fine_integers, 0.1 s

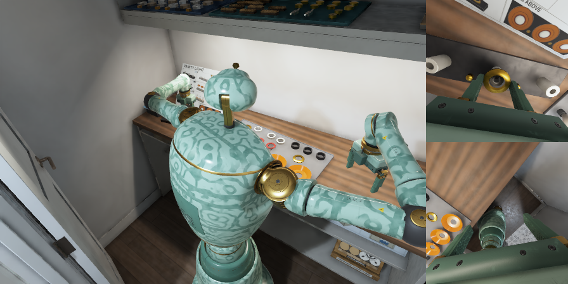R 370 -335 1087, -2 0 -100, -39 -92 1, 110. L 292 688 928, 0 -2 -100, 44 -90 2, 57. Base. Camera -338 -549 1772, 42 66 -63, 79 -60 -10
37002,-33534,108729,30730,-6257,-281,11000,29218,68778,92836,30424,7095,-54,5672,0,0,0

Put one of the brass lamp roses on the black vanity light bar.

37023,-33553,108716,30732,-6259,-286,11000,29112,68815,91493,30437,7089,-42,5080,5,-20,-1
